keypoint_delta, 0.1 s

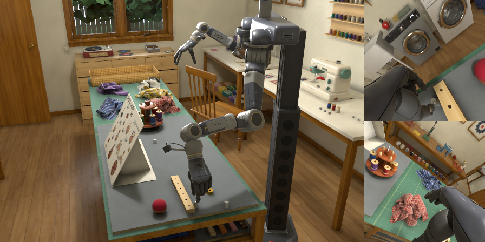R 16 523 2145, 0 100 0, -98 0 -19, 96, tips 15 -12 123, 21 106 124, 4 106 125, -13 107 122, -28 104 102. L 40 775 1097, 0 100 0, -27 0 96, 18, tips 15 -24 125, 15 -70 126, 6 -43 74, -10 -40 66, -21 -39 59. Base. Camera 841, -1 39 92, 100 2 0

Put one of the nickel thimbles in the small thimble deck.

R500500500 L500504501499501505501501496t500500500i500500500m500500499r500500500l500500499 B500500500
